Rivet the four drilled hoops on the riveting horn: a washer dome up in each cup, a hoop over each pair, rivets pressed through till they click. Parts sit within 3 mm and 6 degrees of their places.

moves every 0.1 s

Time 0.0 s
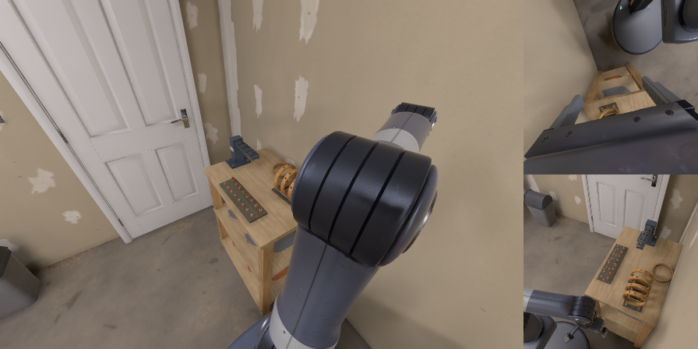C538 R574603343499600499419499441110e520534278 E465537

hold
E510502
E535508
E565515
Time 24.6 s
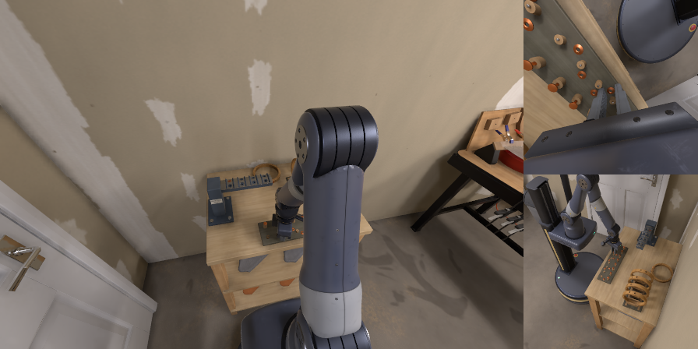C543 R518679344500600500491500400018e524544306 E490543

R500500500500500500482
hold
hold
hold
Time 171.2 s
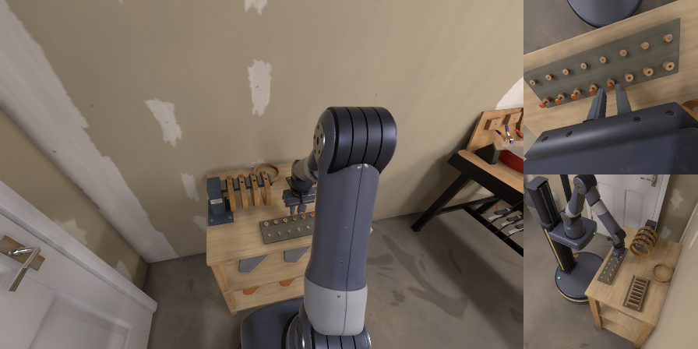C543 R531668363500600500403500476019e532544308 E490543

R500506500498499499500
R500509500497500499500
R500510500496500499500
R500508499
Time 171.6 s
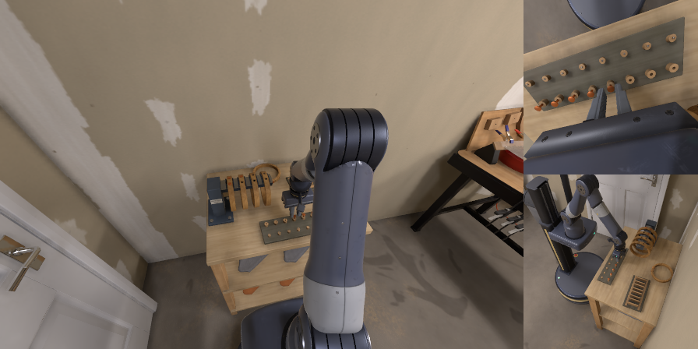C543 R531671363502600495403500476019e531547312 E490543

R500506499
R501503499
hold
hold
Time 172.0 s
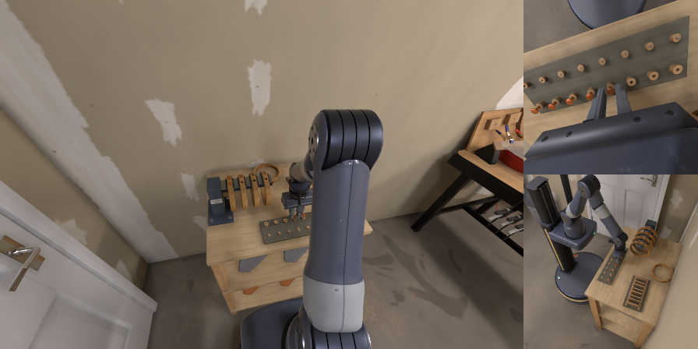C543 R531673363502600495403500475019e531548313 E490543

hold
R500499499500500500481
hold
R500500500
hold
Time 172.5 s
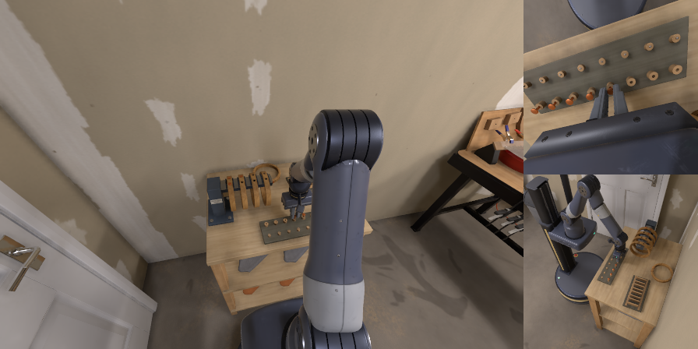C543 R531673363502600494403500475012e531548313 E490543

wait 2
R500494499
R501488499
R501483499
R500480499
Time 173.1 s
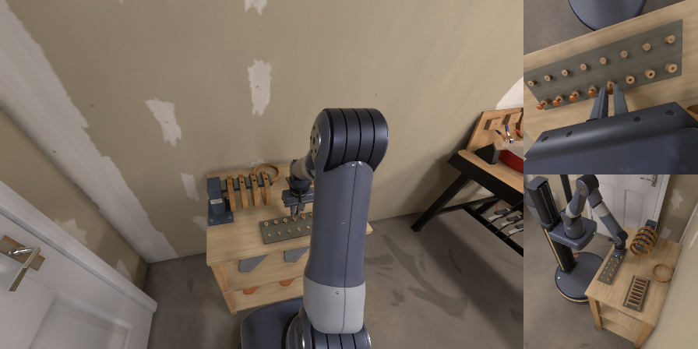C543 R531669363502600495403501475012e531546310 E490543

R495474499
R489468500
R480463502
R472461505502500500500
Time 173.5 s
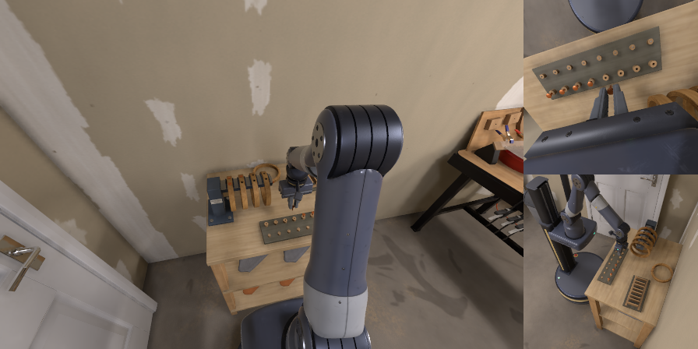C543 R526655364502600495403501475012e529541302 E490543

R466462506505500501500
R463464507508501503500
R460467508510501503500
R459468509510500503500
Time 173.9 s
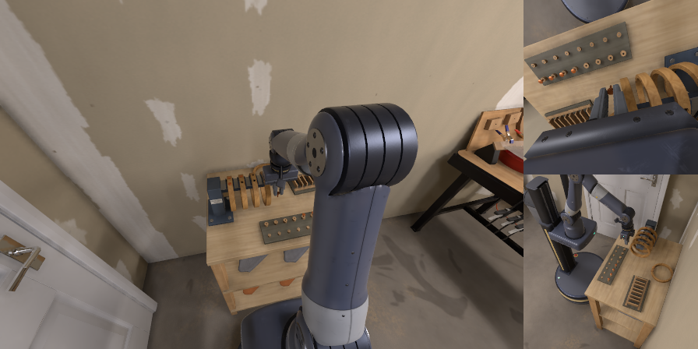C543 R509639367500600506403501476012e525537292 E490543

R457470509510500503500
R457473509510501503500
R457477510507501503500
R458482511504500502500
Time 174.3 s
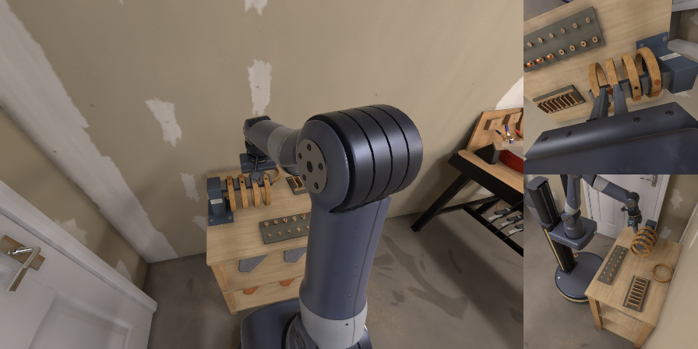C543 R490627371496598519403500477012e522535287 E490543

R465492511
R475500509
R486507506
R496510504
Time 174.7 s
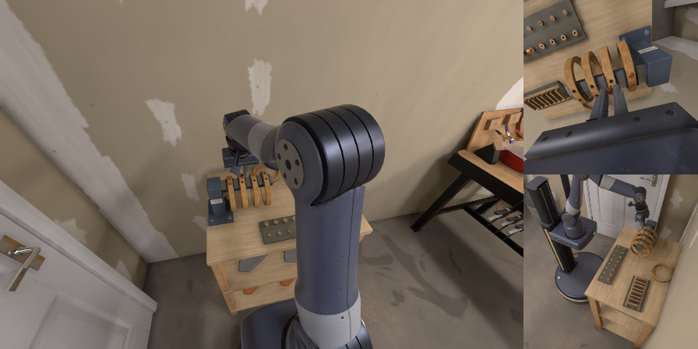C543 R478627374496598520403500477012e517538291 E490543

R501507501
hold
R501500499
hold
hold
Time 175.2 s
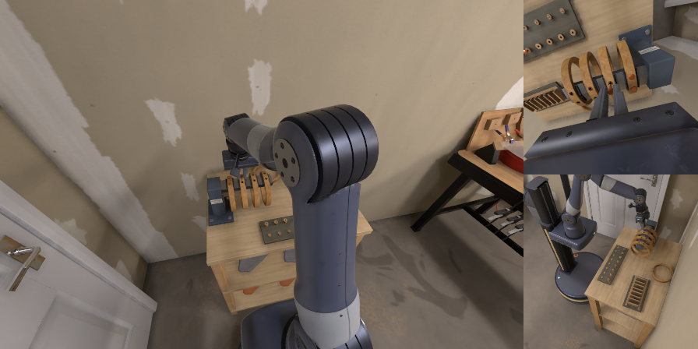C543 R478629375495598520403500477012e516538292 E490543

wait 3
R501503501501500501500
R501507502
R501511502
R501512502
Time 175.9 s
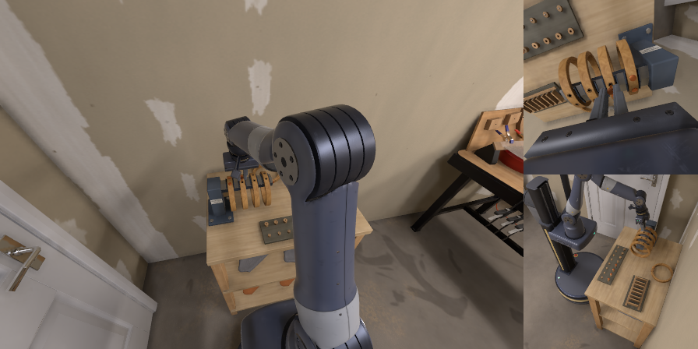C543 R478632375494598521403499477012e516539294 E490543

R501512502
R501511502
R500509502
R500507501
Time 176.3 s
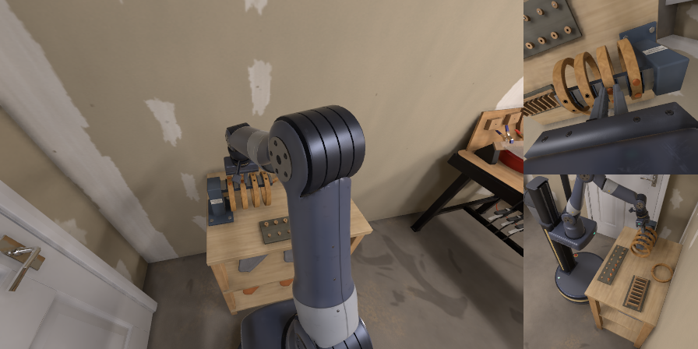C543 R478637377495598521403500477012e515540296 E490543

hold
R501500500
hold
hold
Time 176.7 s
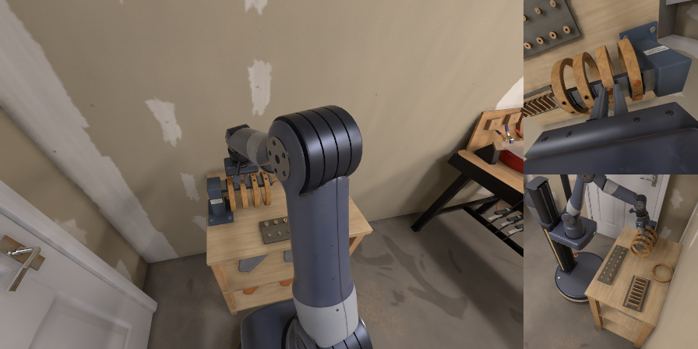C543 R478638377494598521403500477012e515540297 E490543

R501500500500500500510
R501500500500500500505
hold
hold
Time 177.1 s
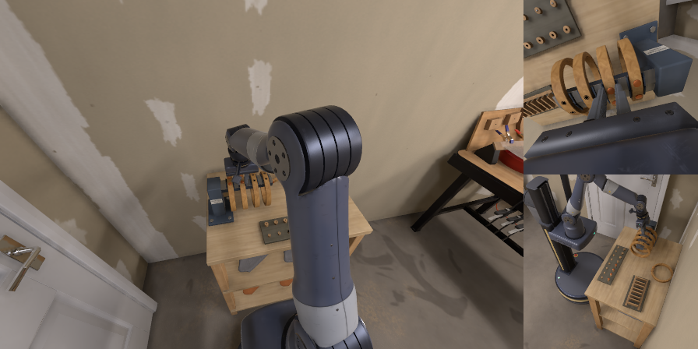C543 R478638377495598521403500477017e515540297 E490543

R501498499
R500495498
R500494498
hold
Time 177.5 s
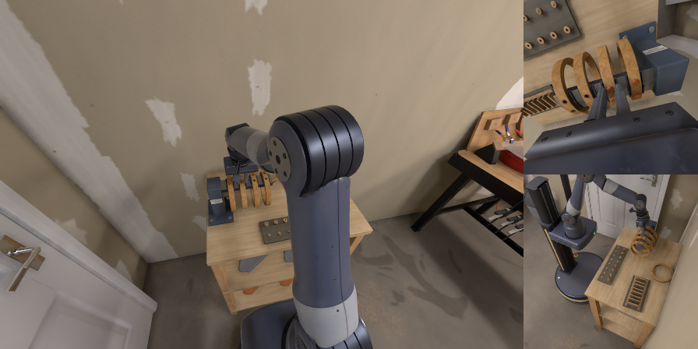C543 R478637377495598521403500477017e515540296 E490543

hold
hold
R501499500500500500483
hold
hold
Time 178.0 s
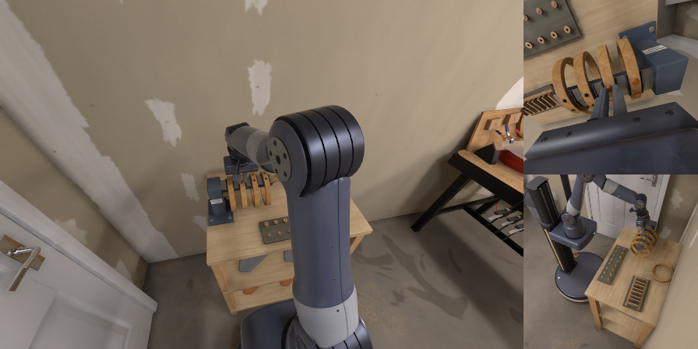C543 R478636377495598521403500477005e515540296 E490543

R501500499
hold
hold
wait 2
R501501500
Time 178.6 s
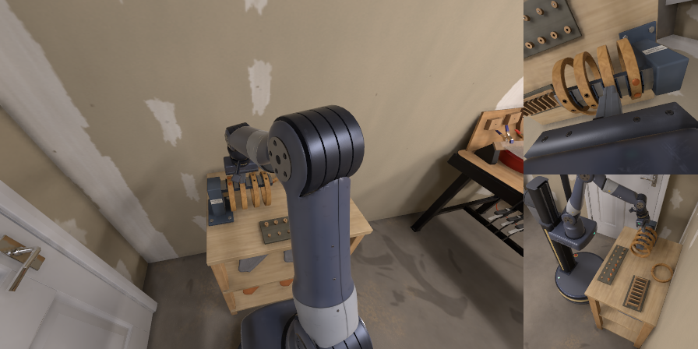C543 R478636377495598521403500477000e515540296 E490543

R501503500
R501503500
hold
hold
R501505501
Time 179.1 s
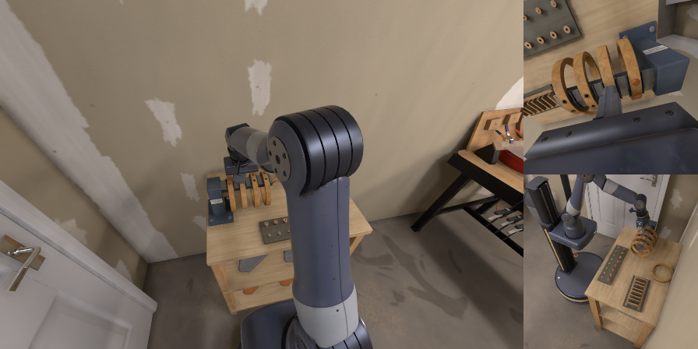C543 R478637377495598521403500477000e515540297 E490543

R501507501
R500510502
R500513502
R500516502
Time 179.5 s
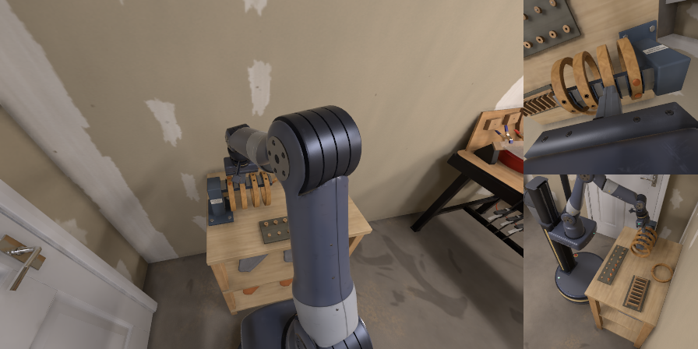C543 R477637378494597522403499477000e514540298 E490543

R500518503
hold
hold
R500513502498500499519
R501506500
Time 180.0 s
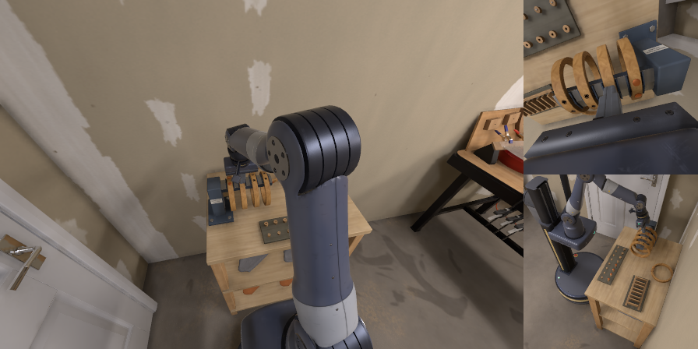C543 R477637378495597522403500477000e514541298 E490543

R502498498
R506490496500500500500
R518486493
R532489490
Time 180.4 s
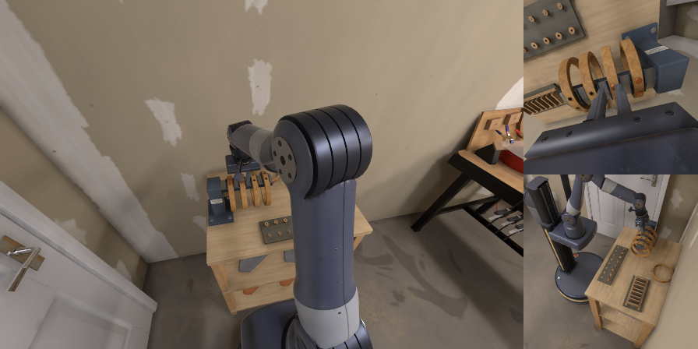C543 R481634375495598521403500477019e517539294 E490543

R542497489
R549504489498500500500
R550509490496500499500
R550513490494500498500
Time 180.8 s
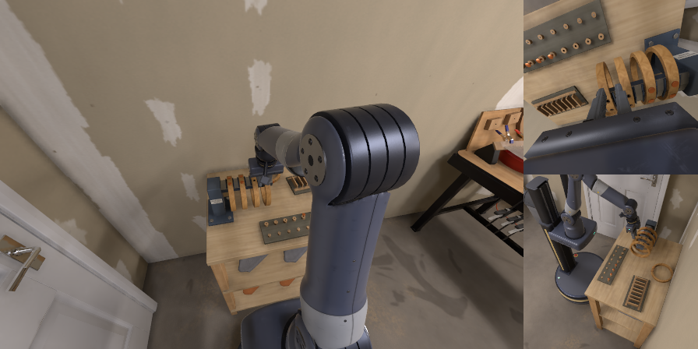C543 R501635372495598518403499477019e524536289 E490543

R550517490493499498500
R548519491493499498500
R547523491492500498500
R544526492493500498500
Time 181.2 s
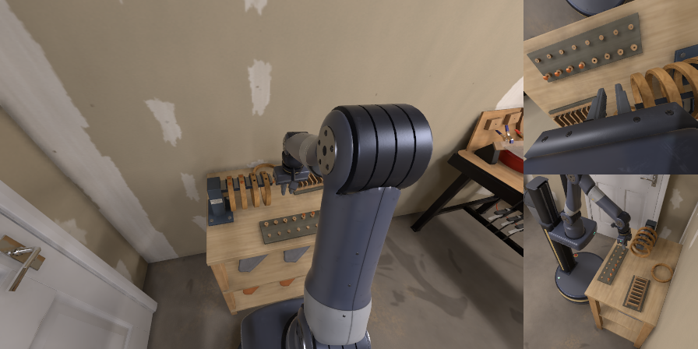C543 R523644368497600507403499476019e530537293 E490543

R541531493494500498500
R537535494495499498500
R528537495
R518535497500500499500
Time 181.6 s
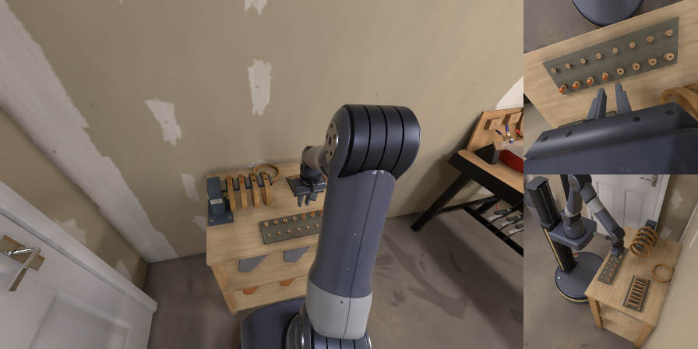C543 R537657366499600500403499475019e535542303 E490543

R509528498
R503518499
R500508499
hold
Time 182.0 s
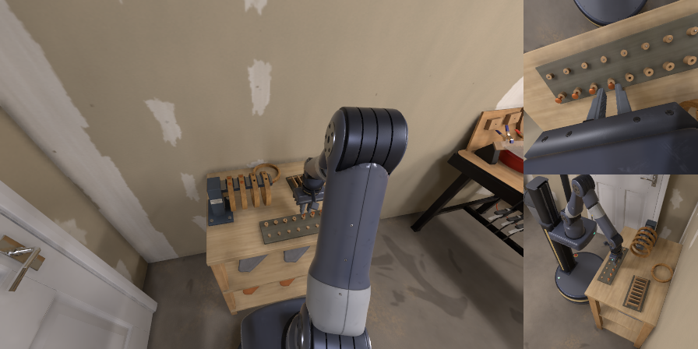C543 R541668365500600500403500475019e536545309 E490543

hold
hold
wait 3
R500503500499500500500
R500506500497500499500
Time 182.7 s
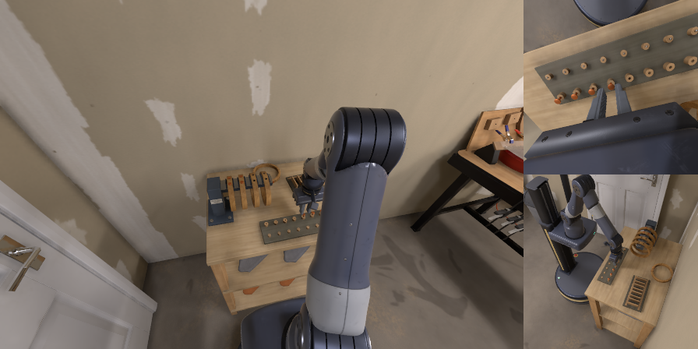C543 R540668365500600499403500475019e536545309 E490543

R500509501496500499500
R500510501496500499500
R500509500
R500506499
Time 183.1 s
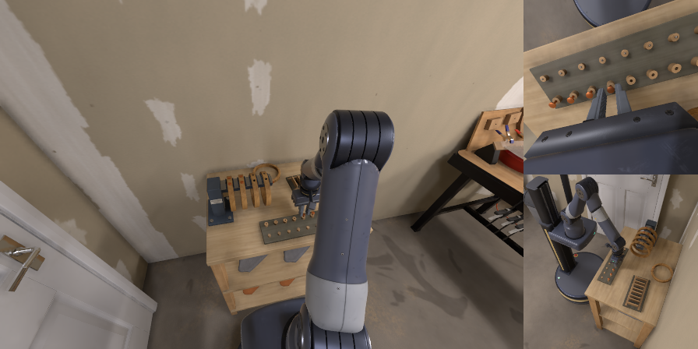C543 R540672366501600495403500475019e536548314 E490543

hold
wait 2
R500500499500500500481
hold
hold
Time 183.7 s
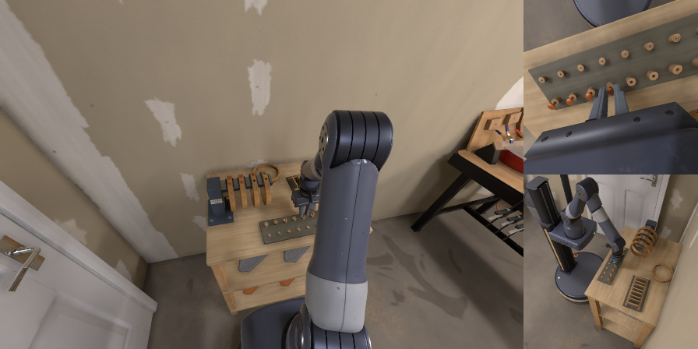C543 R540673366502600494403500475013e536549314 E490543

hold
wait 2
R500494500
R501488499
R501484498
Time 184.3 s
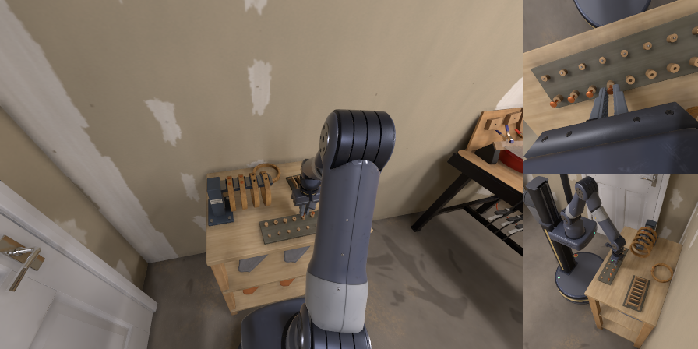C543 R540671366502600495403500475012e536548313 E490543

R500481498
R497475500
R494468502499501500500
R486463506498501499500
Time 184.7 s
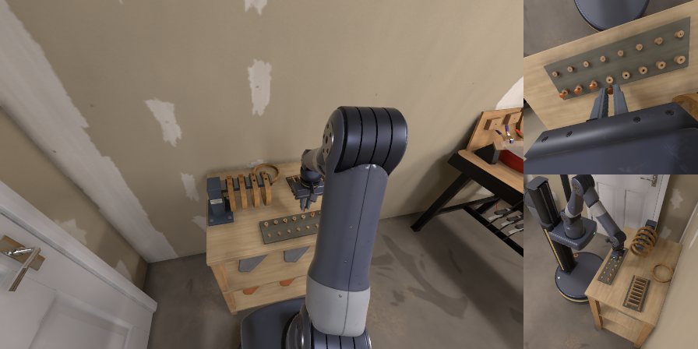C543 R539662366502600494403500475012e535543306 E490543

R478461510497500499500
R472462513496500500500
R469466515496500500500
R467469517497500500500
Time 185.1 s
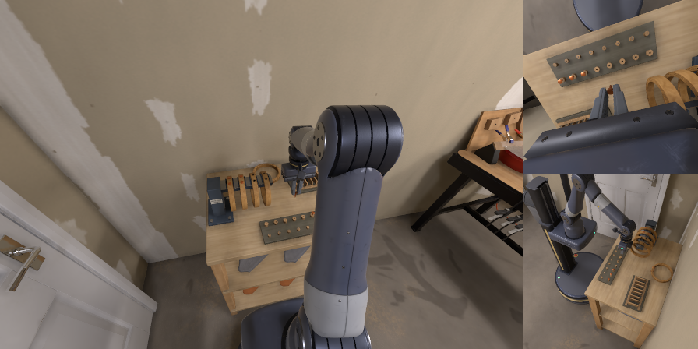C543 R527643371503599489403500476012e530542304 E490543

R465471517497501500500
R463474518496501500500
R461476519496500499500
R461479519497500499500
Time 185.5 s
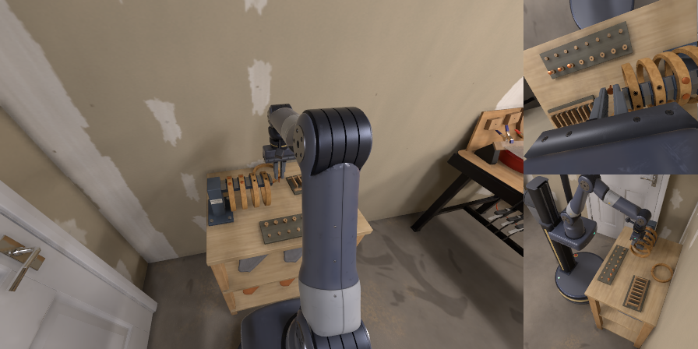C543 R511631379504599483403500477012e523546310 E490543

R460481519497500500500
R461485519497501500500
R462490518498501500500
R470498513499500501500
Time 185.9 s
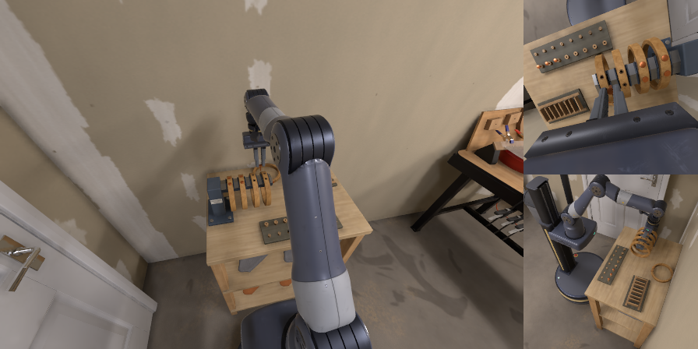C543 R495625387505598480403501477012e515554319 E490543

R479504507
R490509502500500500500
R497510498
R501507498
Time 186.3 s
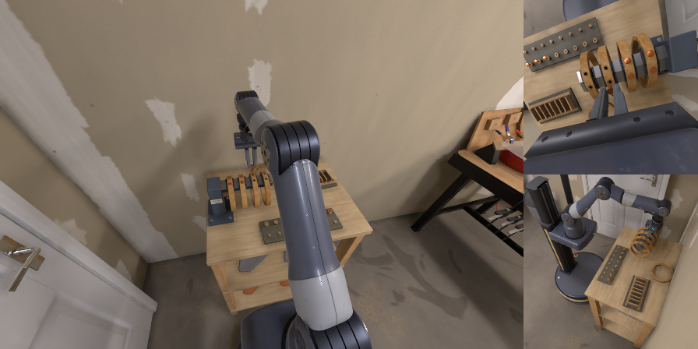C543 R487628389505598479403500477012e511558322 E490543

hold
hold
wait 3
R502499498
hold
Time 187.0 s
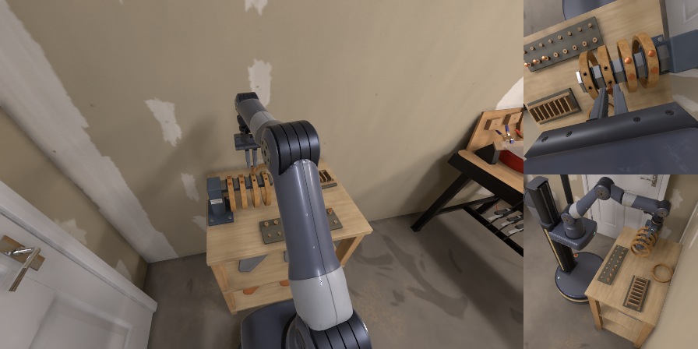C543 R487629389505598479403500477012e511558322 E490543

hold
hold
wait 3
R501503499500500501500
R501507498501500501500
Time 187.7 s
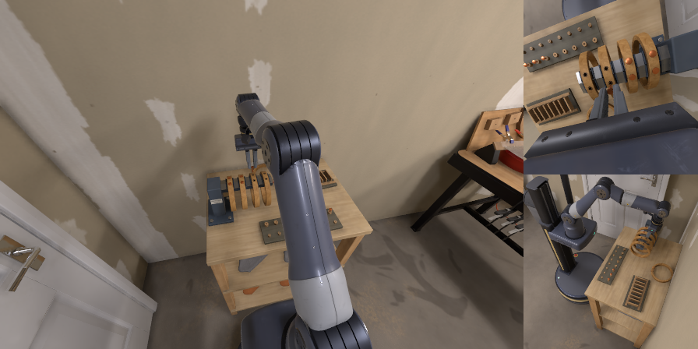C543 R487630389505598479403500477012e512558322 E490543

R502510497
R502511497501500501500
R501512497
R501511496
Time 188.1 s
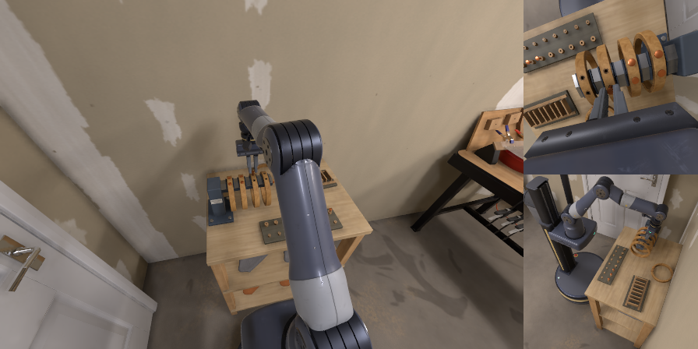C543 R487635388504598480403499477012e512557321 E490543

R501508497
R501506498
R501503498
hold
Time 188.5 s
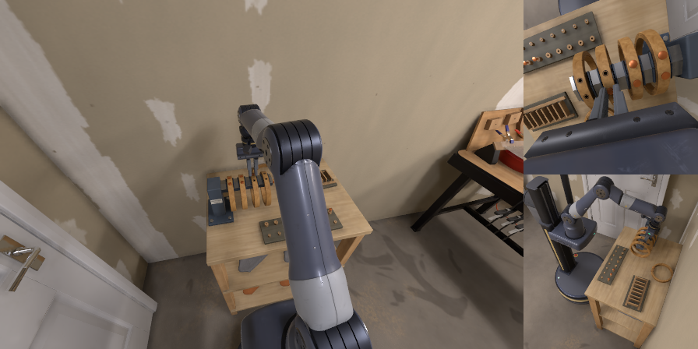C543 R488638387504598480403499477012e512557321 E490543

R501499499
hold
R501499499500500500510
R501499499500500500505
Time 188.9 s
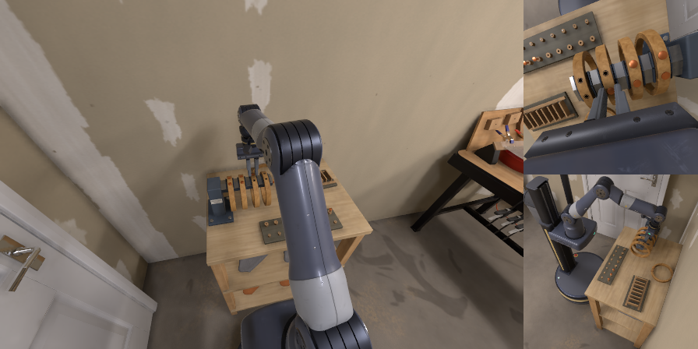C543 R488638387504598480403499477021e512557321 E490543

hold
hold
hold
hold
hold
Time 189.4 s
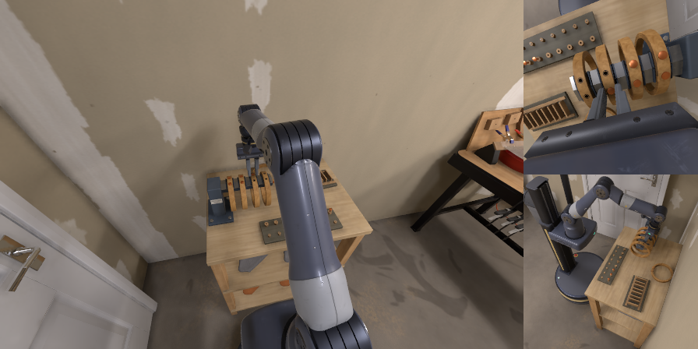C543 R488638387504598480403499477017e512557321 E490543

hold
hold
R500496499500500499500
R500494500499500499500
R501495500
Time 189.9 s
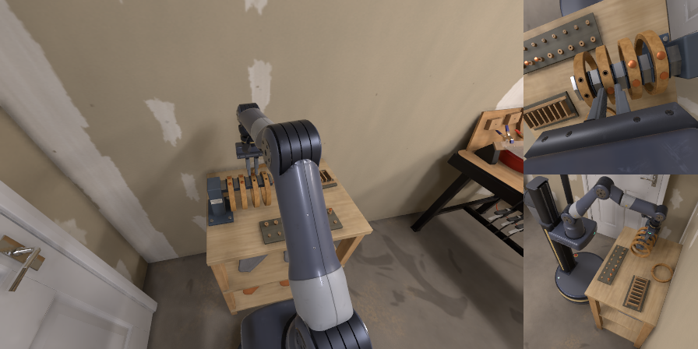C543 R487637388505598479403500477017e512558322 E490543

hold
R501499499
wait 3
R501499499500500500483
hold
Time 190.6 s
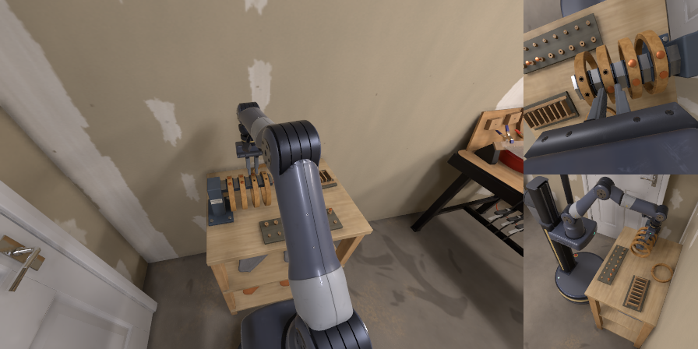C543 R487636388505598479403500477013e512558322 E490543

hold
hold
hold
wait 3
R501501498
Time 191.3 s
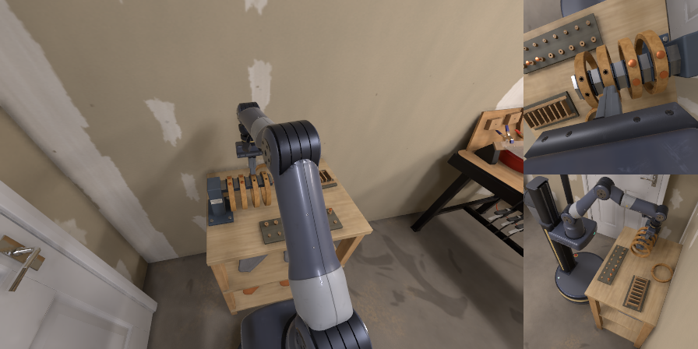C543 R487636388505598479403500477000e512558322 E490543

R501503498
R501502498
hold
hold
